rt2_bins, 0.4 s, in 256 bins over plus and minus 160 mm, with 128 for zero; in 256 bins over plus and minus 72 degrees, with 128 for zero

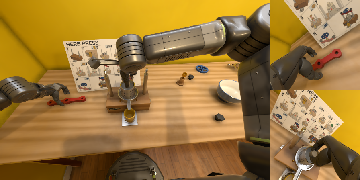R 431 7 170, 0 0 -100, 100 7 0, 19, tips 15 27 125, 24 60 126, 6 62 125, -10 43 56, -22 41 51. L 457 372 43, 0 0 -100, -100 -10 0, 68, tips 15 -4 124, 24 -88 125, 7 -88 126, -10 -40 66, -22 -39 59. Base. Head -5 45. Camera 105 -4 488, 65 -6 -76, -8 -100 1

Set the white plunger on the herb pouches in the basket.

0 128 128 128 128 128 128 152 128 120 128 128 138 128 128 137 128 128 128 131 128 127 130 128 128 117 128 128 128 111 128 125 128 128 133 128 128 133 128 128 128 128 128 128 128 128 128 128 128 128
